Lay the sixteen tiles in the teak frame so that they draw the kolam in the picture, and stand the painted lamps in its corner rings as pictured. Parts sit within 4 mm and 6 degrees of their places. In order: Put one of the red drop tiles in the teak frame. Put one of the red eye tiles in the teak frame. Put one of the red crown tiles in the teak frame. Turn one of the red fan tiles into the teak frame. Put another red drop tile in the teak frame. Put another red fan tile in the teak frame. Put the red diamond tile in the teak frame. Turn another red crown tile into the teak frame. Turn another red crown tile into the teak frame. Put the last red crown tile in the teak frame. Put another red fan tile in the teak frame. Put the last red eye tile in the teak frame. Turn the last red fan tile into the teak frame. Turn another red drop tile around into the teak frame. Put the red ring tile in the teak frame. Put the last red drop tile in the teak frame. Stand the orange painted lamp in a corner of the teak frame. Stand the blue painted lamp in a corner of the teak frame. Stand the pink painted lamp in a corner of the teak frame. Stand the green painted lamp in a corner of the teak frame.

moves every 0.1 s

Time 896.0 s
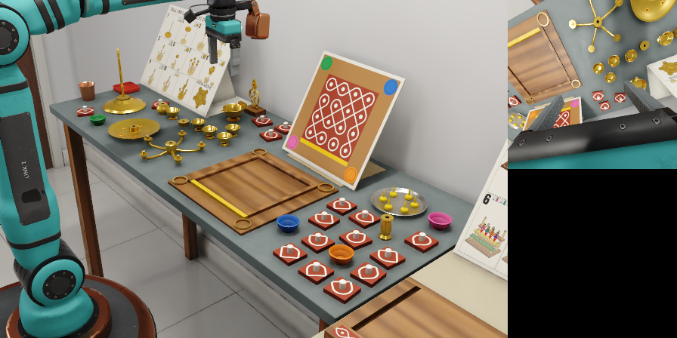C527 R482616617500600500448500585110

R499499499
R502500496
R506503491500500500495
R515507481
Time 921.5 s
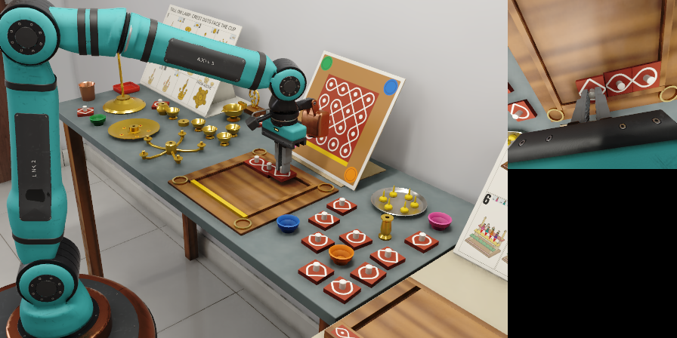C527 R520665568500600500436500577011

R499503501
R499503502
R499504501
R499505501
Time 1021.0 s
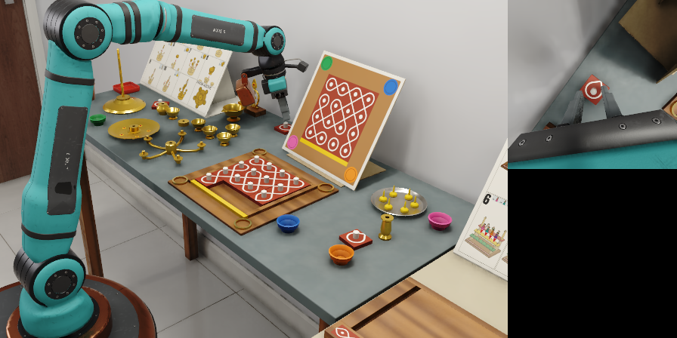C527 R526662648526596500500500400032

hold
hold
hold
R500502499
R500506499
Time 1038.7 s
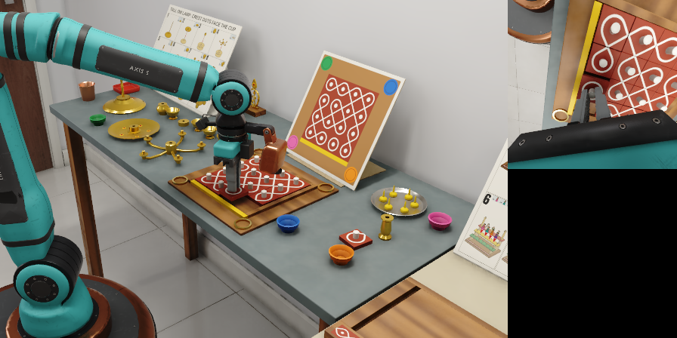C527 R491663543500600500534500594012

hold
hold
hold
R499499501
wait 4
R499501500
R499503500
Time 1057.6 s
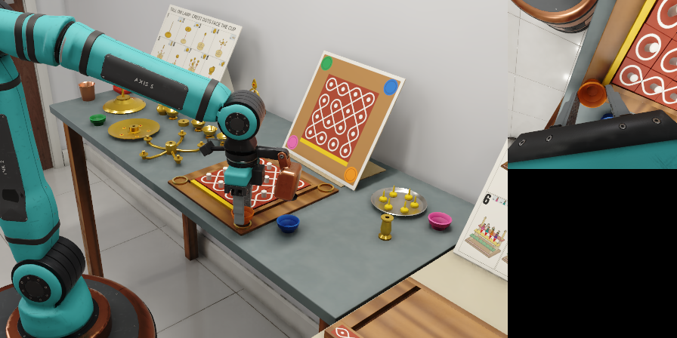C527 R497665516500600500524500597048

R499504501
R498505501
R498505500
hold
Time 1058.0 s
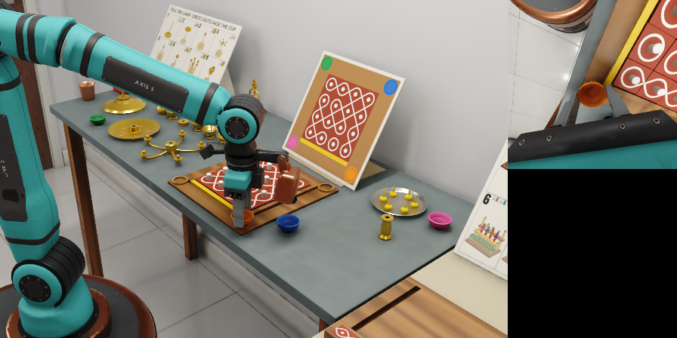C527 R497668516500600500524500597048

hold
hold
R499499500
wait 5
R500500500
hold
hold
R499500500500500499518
hold
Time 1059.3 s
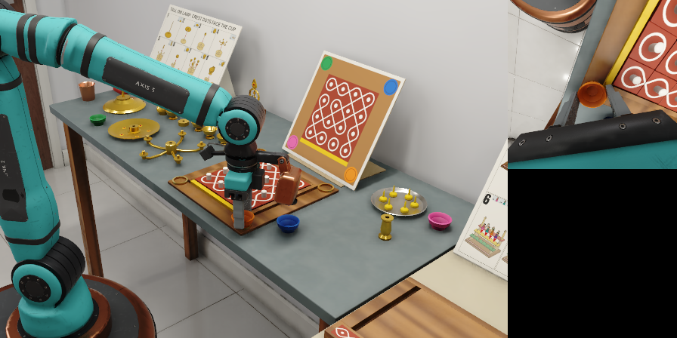C527 R497668516500600500524500597061

hold
hold
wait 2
R499492500
R500484500
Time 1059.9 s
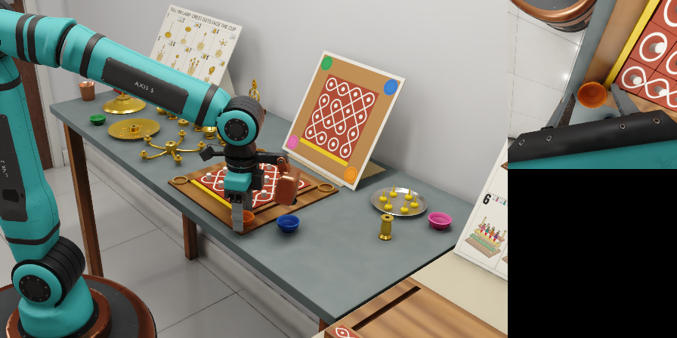C527 R497668516500600500524500597066

R506475500
R514471499500500500503
R532476498
R547484496
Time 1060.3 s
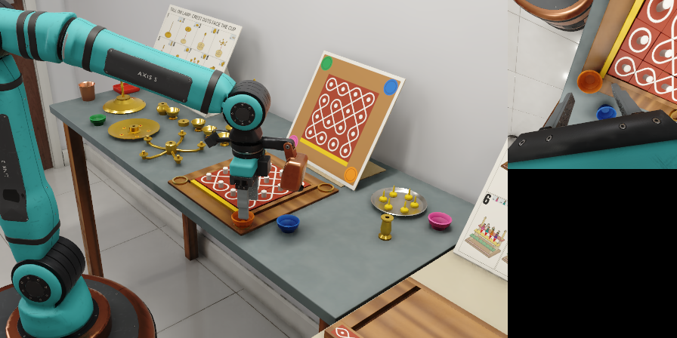C527 R502659516501600500524500597069

R553496496
R549503496
R534509498
R520512499
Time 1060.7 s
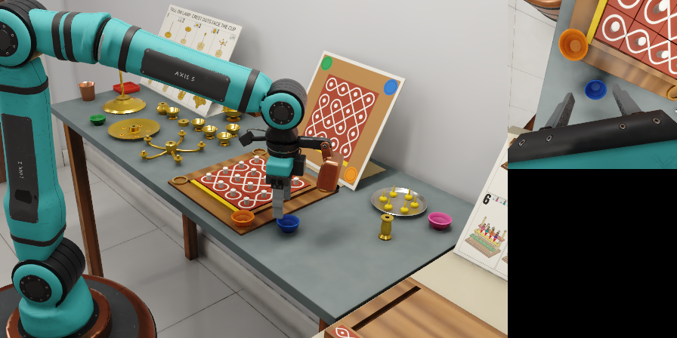C527 R520659514500600500524500597069

R508512500
R502508500
R499505500
hold
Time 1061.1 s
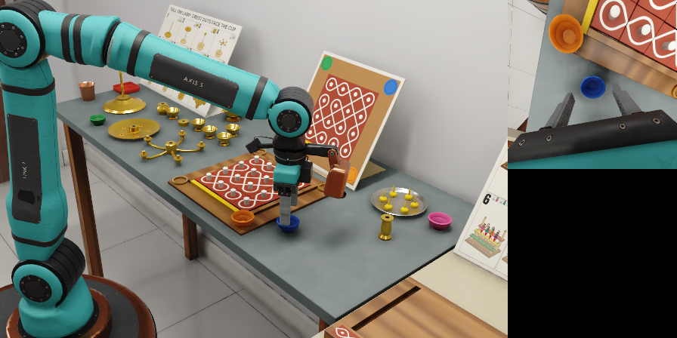C527 R522663514500600500524500597069

R499501500
hold
hold
R498502501
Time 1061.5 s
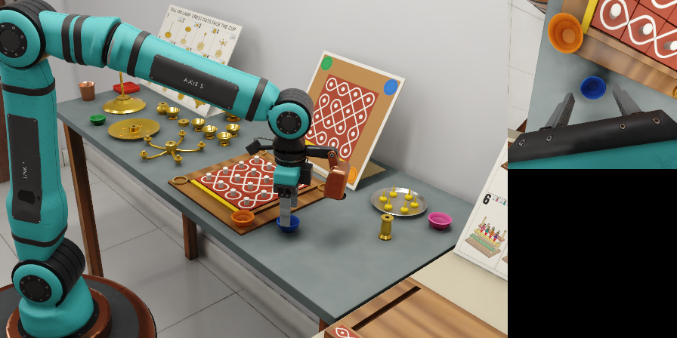C527 R522664514500600500524500597069

R498506501
R498511502
R499514501
R499513501
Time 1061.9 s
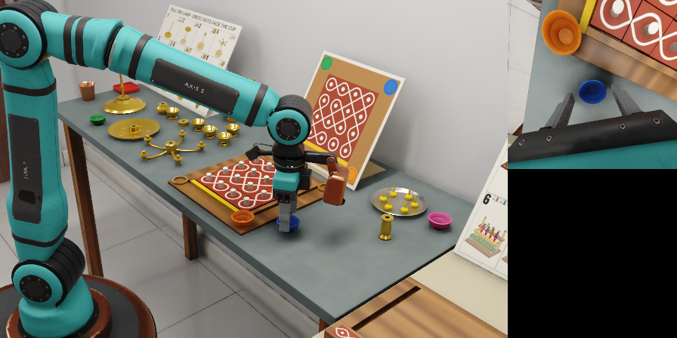C527 R522668515500600500524500597069

R499510501
hold
hold
R499499500
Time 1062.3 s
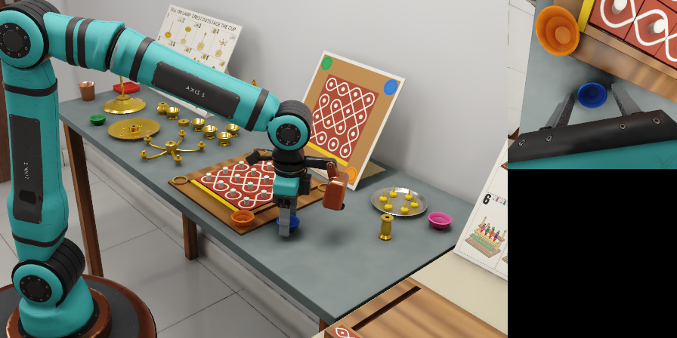C527 R522670515500600500524500597069

R499499500500500500475
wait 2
R499498500
hold
R499498500500500500493
R499498500500500500504
hold
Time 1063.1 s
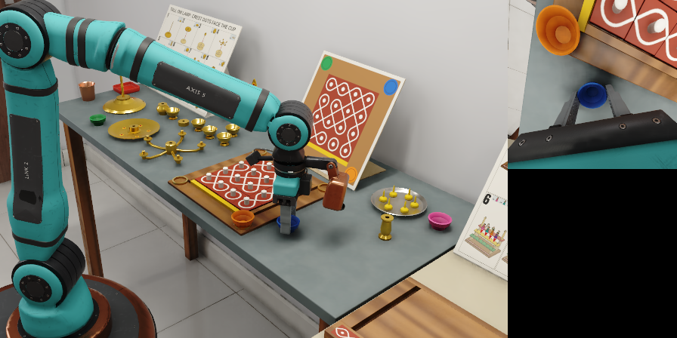C527 R522670515500600500524500597049

hold
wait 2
R499493501
R499485501
R502474506
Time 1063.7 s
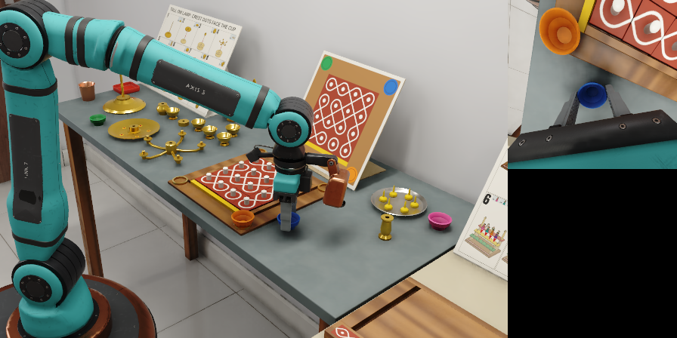C527 R522667515500600500524500597049

R506468513
R515469528
R524476542
R531486555
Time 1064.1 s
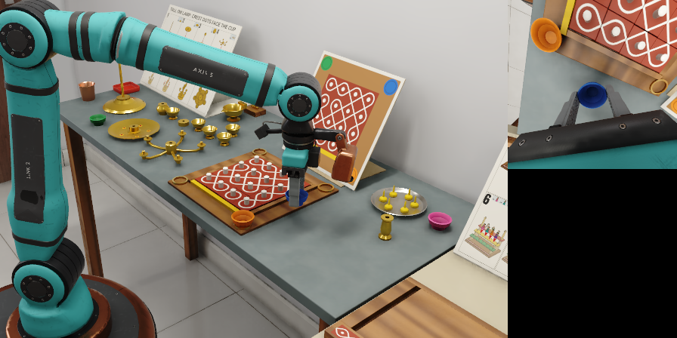C527 R528658525500600500524500597049

R535494560
R535498561
R534501559
R530505553
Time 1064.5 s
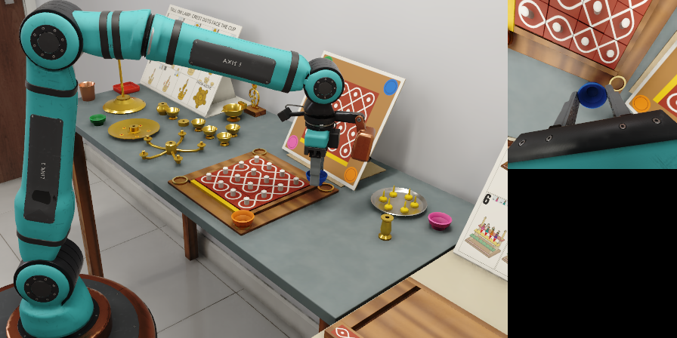C527 R540657546500600500523500597049

R524509543
R516513529
R508514516
R503512507
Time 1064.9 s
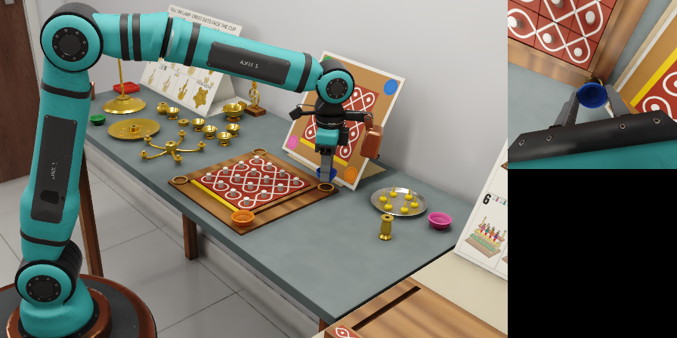C527 R546662556500600500523500597049

R500508502
R499505501
R499503500
hold
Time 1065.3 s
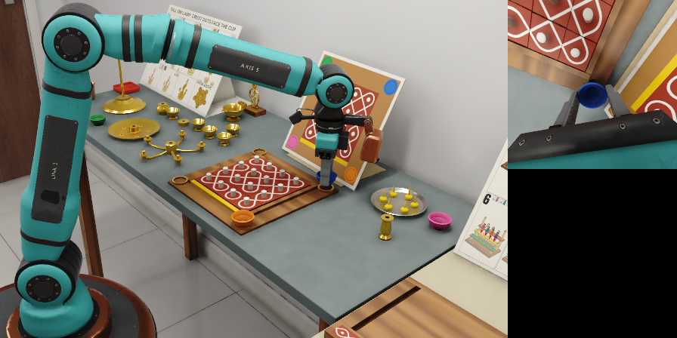C527 R546665557500600500524500597049

R499499500
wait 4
R499500500
R499502500
R499503500
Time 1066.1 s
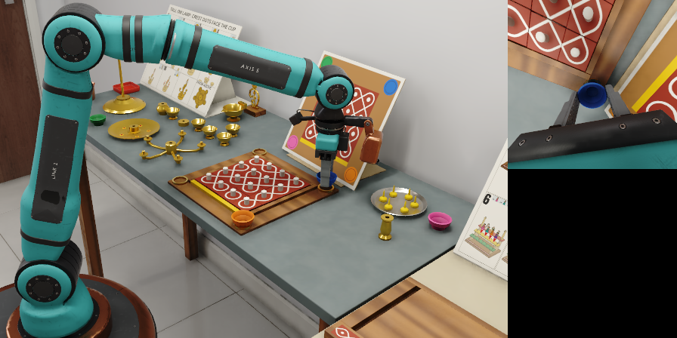C527 R546665556500600500524500597049

R499503500
R499503500
R499504500
R499505500
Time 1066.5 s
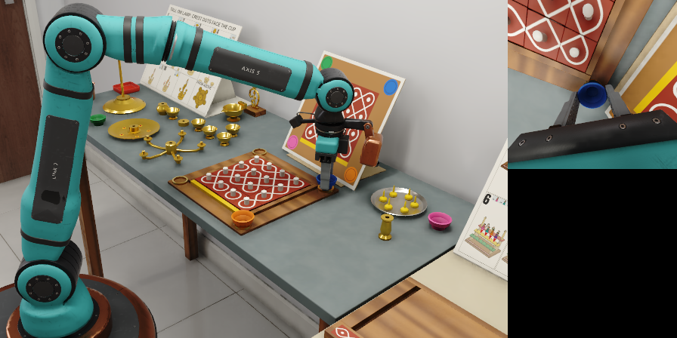C527 R546667556500600500524500597049

R498505501
hold
hold
R499499500
hold
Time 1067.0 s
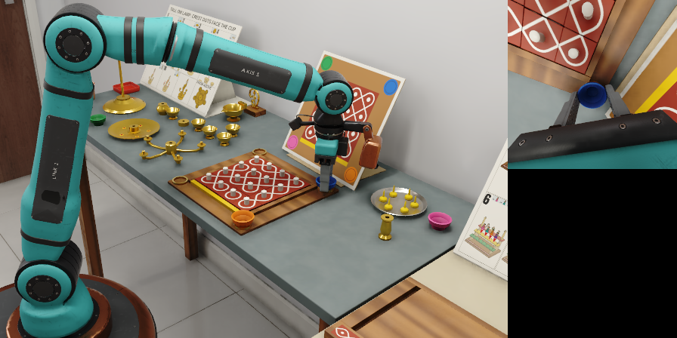C527 R546668557500600500524500597049

hold
R499499500500500500517
hold
hold
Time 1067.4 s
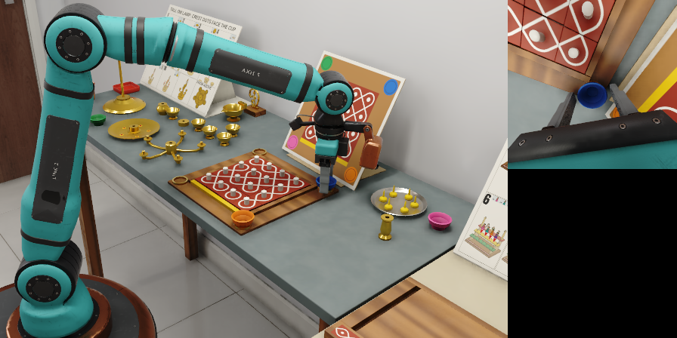C527 R546668556500600500524500597066

hold
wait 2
R499491500500499499500
R499483500500497499500
R503473497500494500500
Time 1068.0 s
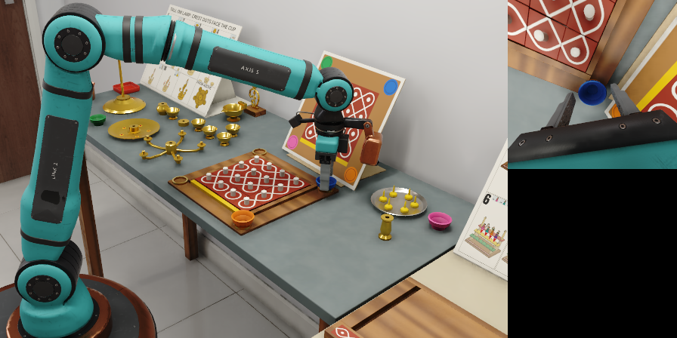C527 R546665556500600500521499598066

R508469493500491500500
R517472488500487500500
R524479483500484500503
R530488480499482500500
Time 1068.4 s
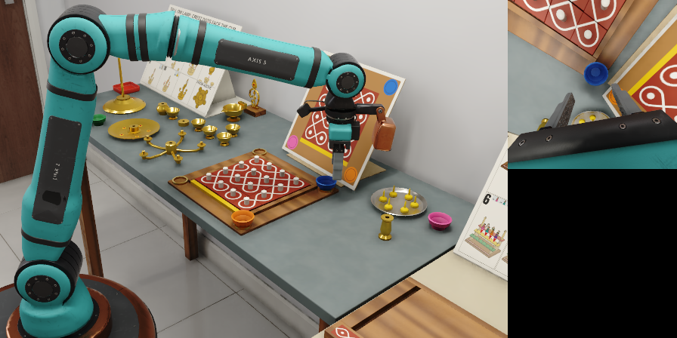C527 R553657552500600501505499600069

R534493477499481500500
R541496472500480500500
R548497467500480500500
R556499461500480500500
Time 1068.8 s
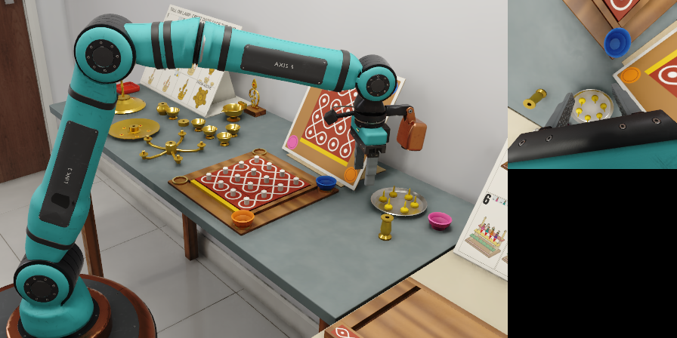C527 R568655542499600500481500598069

R561499459500480499500
R564499457500480499500
R564499457500481499500
R558503460499484500500
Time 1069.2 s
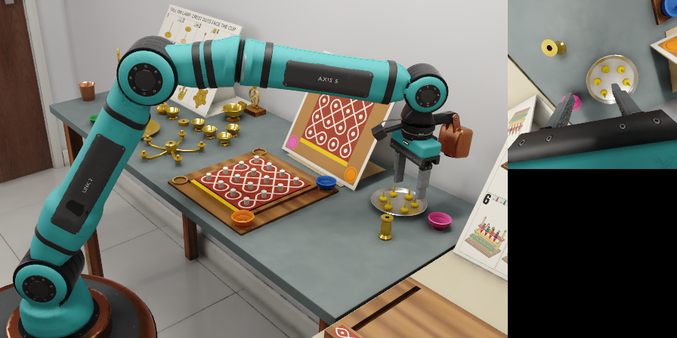C527 R591656527500600501458499591069

R550508465499487500500
R536513475499491499500
R522516485500494499500
R510514493
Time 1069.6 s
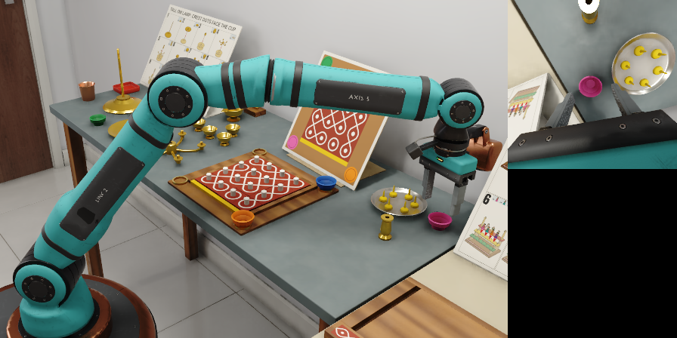C527 R604661519500600500448500586069

R503511498
R500506500
hold
hold
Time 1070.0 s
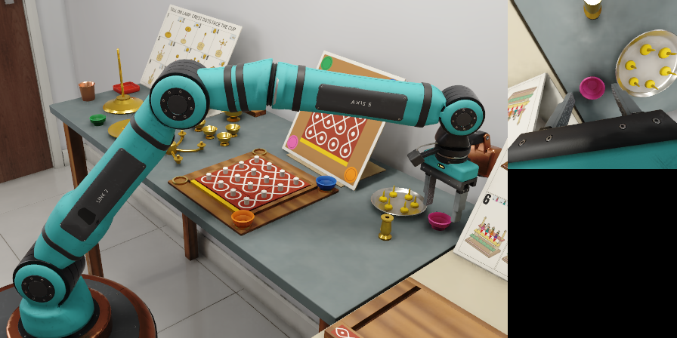C527 R604663518500600500448500586069

R499499500
hold
hold
R498502500
R498506500
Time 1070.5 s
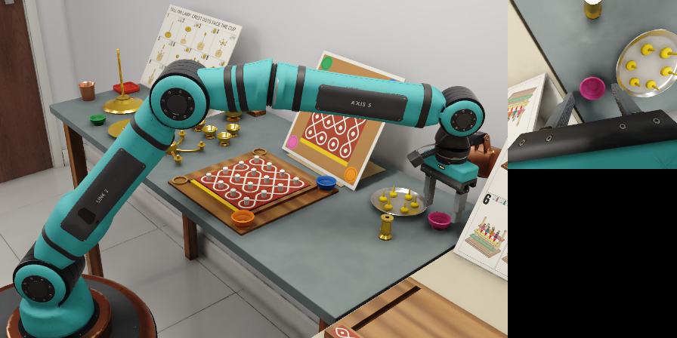C527 R604664518500600500448500586069

R498511500
R499513500
R499512500
R499509500
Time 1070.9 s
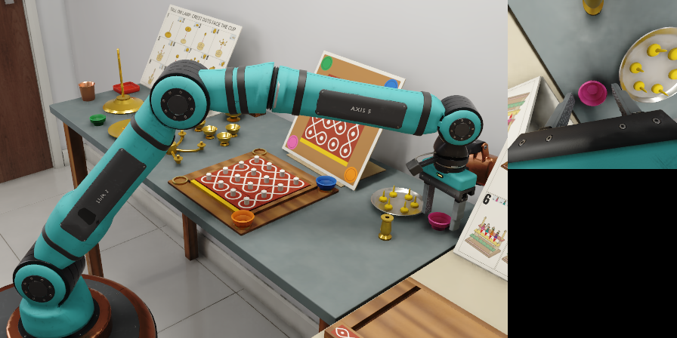C527 R604669518500600500448500586069

R499504501
R498501501
hold
R499498500500500500475
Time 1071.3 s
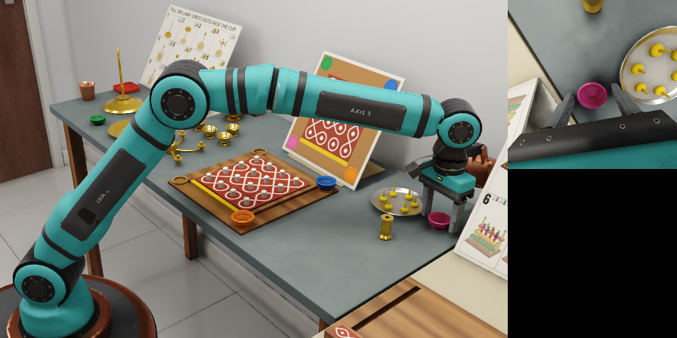C527 R604670518500600500448500586069

R499498500
hold
hold
hold
R499498500500500500494
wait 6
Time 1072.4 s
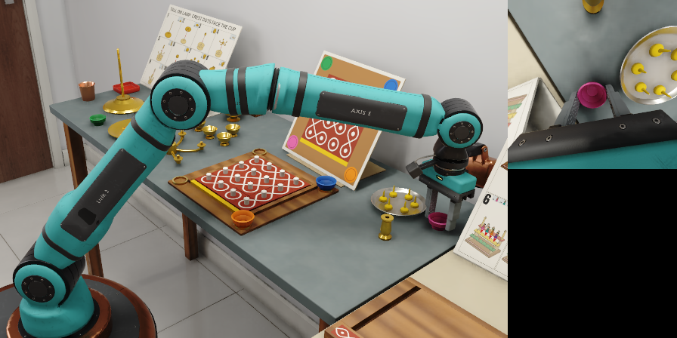C527 R604670518500600500448500586049

R498490501
R498482501
R494467502
R488458504
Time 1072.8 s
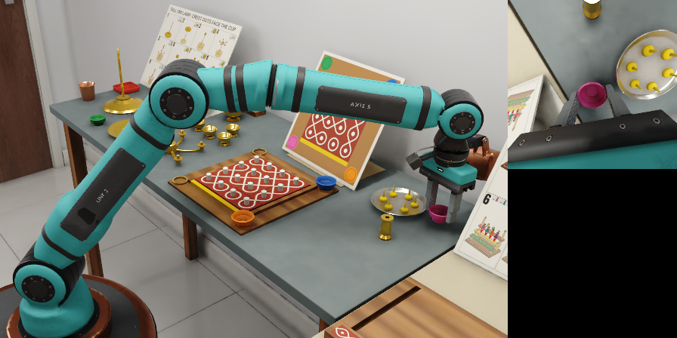C527 R603664518500600500448500586049

R472457509
R456463514
R441477519
R432488522
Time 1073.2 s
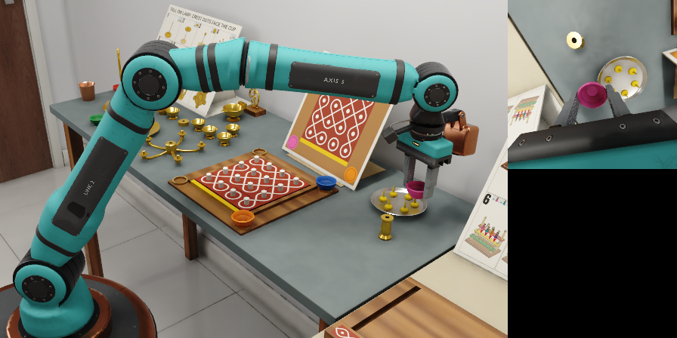C527 R588652523500600500448500585049

R428496524
R427498524
R427498524
R427498524
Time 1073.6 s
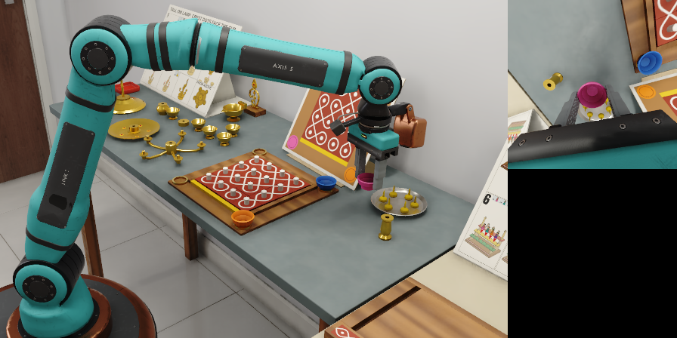C527 R563652531500600500448500585049

R426498524
R426498524
R426498524
R427498524
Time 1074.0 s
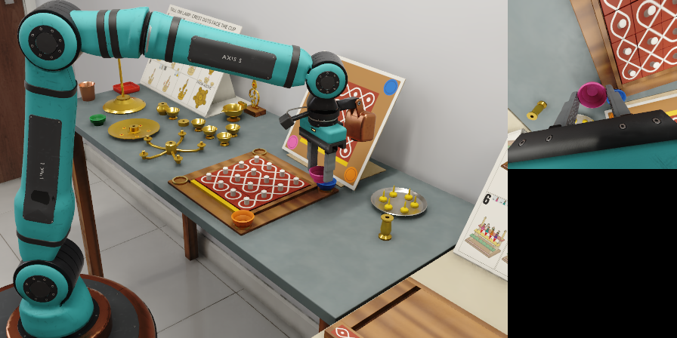C527 R537652539500600500448500586049

R427498524
R427498524
R427498524
R427498524
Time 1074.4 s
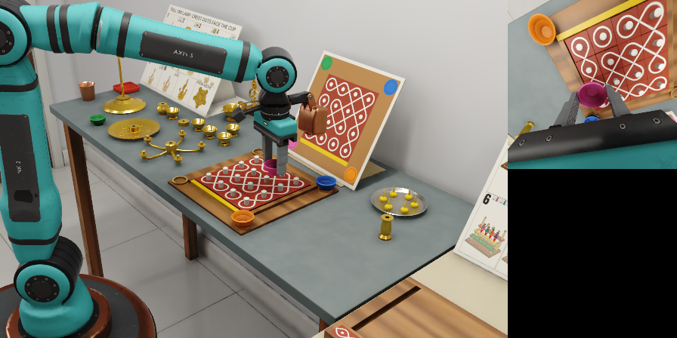C527 R512652548500600500448500586049

R427499524
R426499524
R427499524
R427498524
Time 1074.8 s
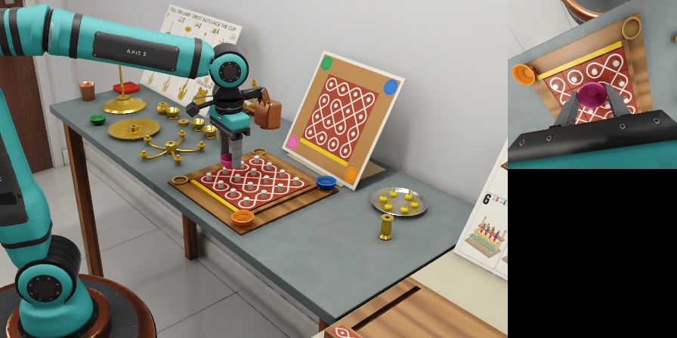C527 R486652556500600500448500586049

R428500524
R429503523
R439512520
R451520516
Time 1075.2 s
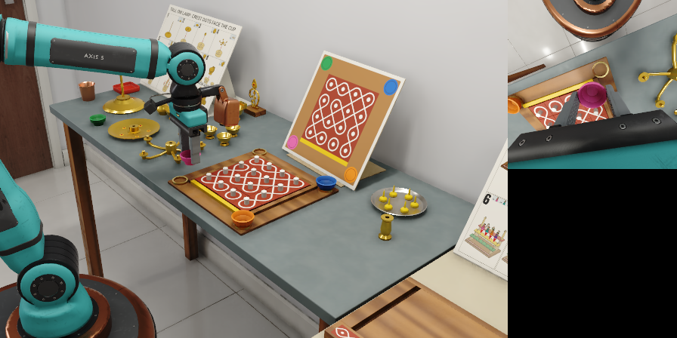C527 R462655563501600500448501585049

R470524510
R484523505
R495517502
R498512501
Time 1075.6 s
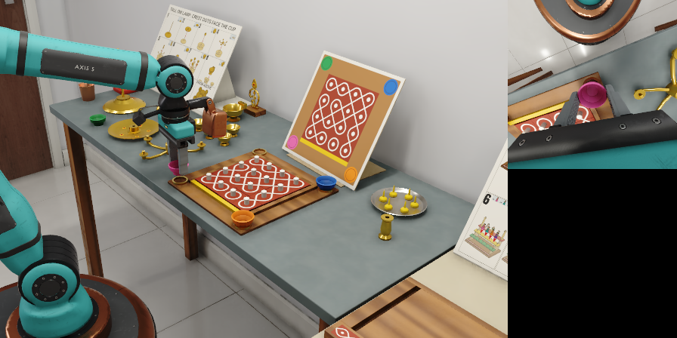C527 R456663565500600500448500586049

R500506500
R499503499
hold
R499500500
R500499500
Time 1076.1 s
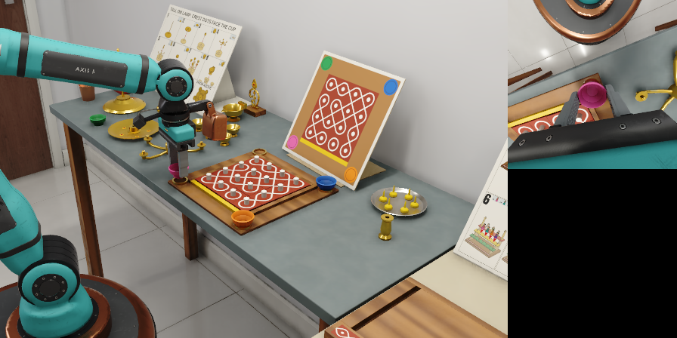C527 R456664565500600500448500586049

hold
hold
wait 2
R499500499
hold
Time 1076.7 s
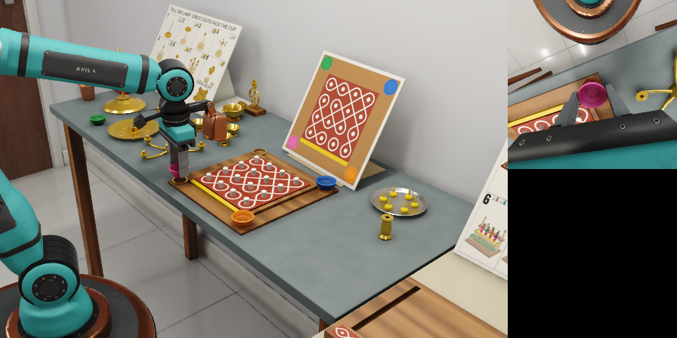C527 R457664565500600500448500586049

hold
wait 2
R500501499
R500502499
R500504499
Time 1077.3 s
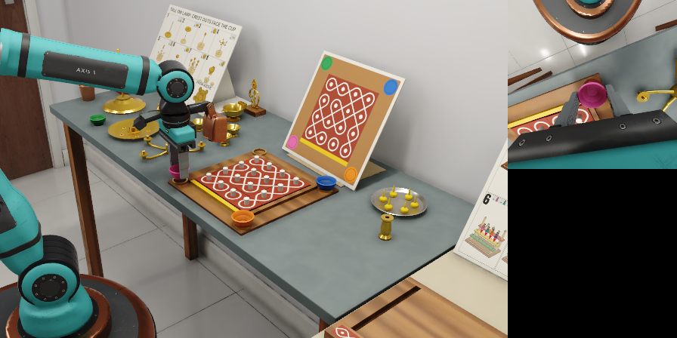C527 R457665565500600500448500586049

R500503500
R499504500
R499504500
R499505499
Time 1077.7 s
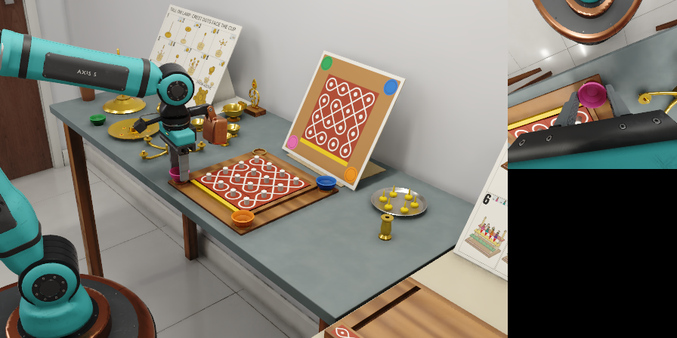C527 R457667565500600500448500586049

R500505499
hold
R499501500
hold
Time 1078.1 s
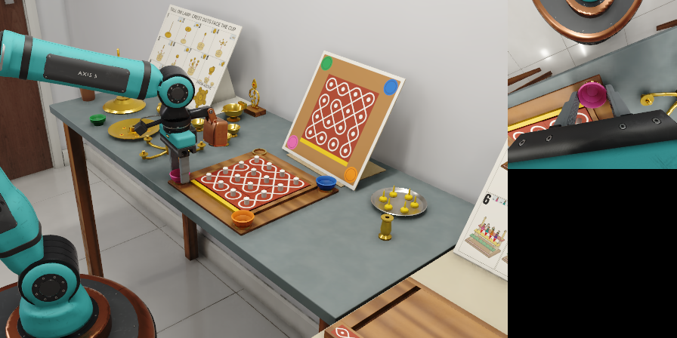C527 R457668565500600500448500586049

hold
R499500499500500500517
hold
hold
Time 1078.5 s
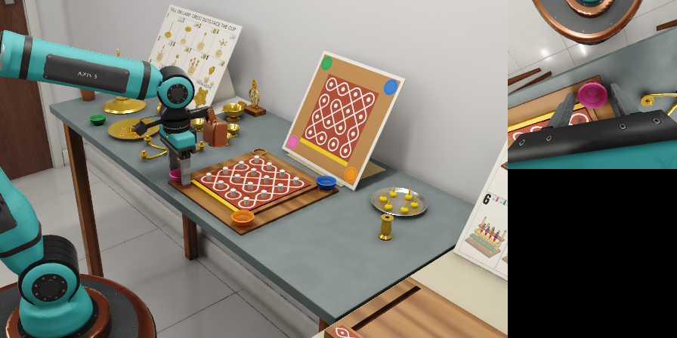C527 R457668565500600500448500586066

R499499500
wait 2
R499491500
R499482500
R498465501
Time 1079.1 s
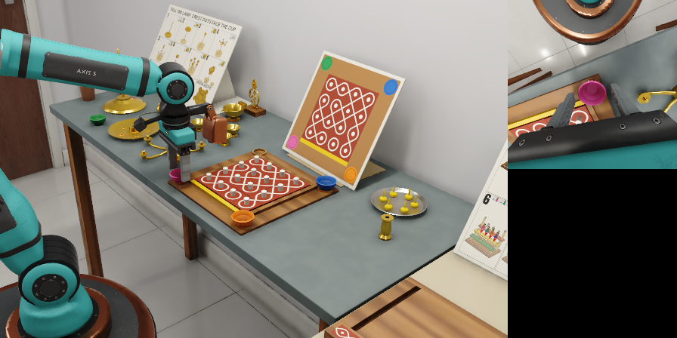C527 R457665565500600500448500586066

R496453504500501500500
R488449514500503500500
R479455526500504500500
R469470539500506500500
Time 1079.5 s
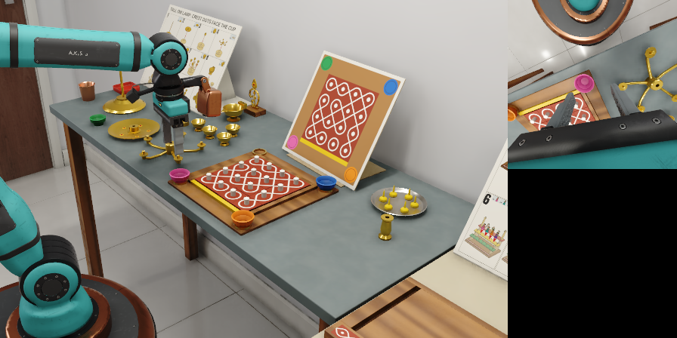C527 R452649571500600500451500587066

R463483547500506500500
R459493551500507500500
R459497551501508500500
R459499551501509501503
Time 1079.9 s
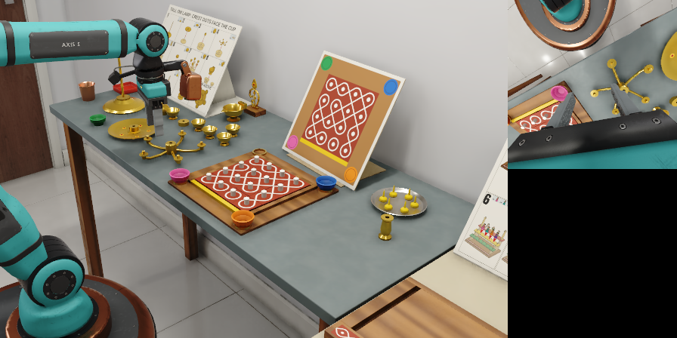C527 R438645588501600499459501591066

R459500552501510501500
R458501553501510501500
R457501554501510501500
R456500555501510501500
